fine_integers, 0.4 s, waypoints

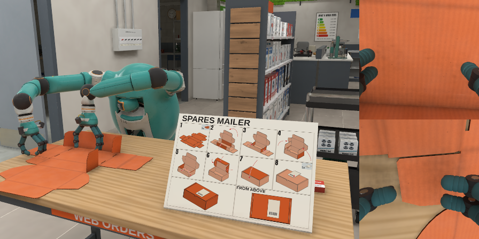R 647 -212 23, 3 15 -99, 5 99 15, 46, tips 0 -33 131, 12 30 130, -12 30 130. L 547 -8 51, 18 0 -98, -4 -100 -1, 99, tips 0 58 145, 12 -58 146, -12 -57 147. Base. Camera 1725 821 501, -92 -31 -24, -32 95 -1
64661,-21198,2263,773,31056,2294,4582,0,-3281,13147,1152,2986,13012,-1151,3035,13022,54716,-845,5129,-31217,701,-2777,9881,0,5824,14531,1152,-5784,14614,-1151,-5749,14688,0,0,0

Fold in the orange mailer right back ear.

64661,-21198,2063,789,31043,2185,4672,0,-3242,13032,1152,3067,13024,-1152,3038,13051,54716,-845,1629,-31438,683,-2605,9959,0,5825,14525,1152,-5781,14600,-1151,-5817,14695,12,-14,-3
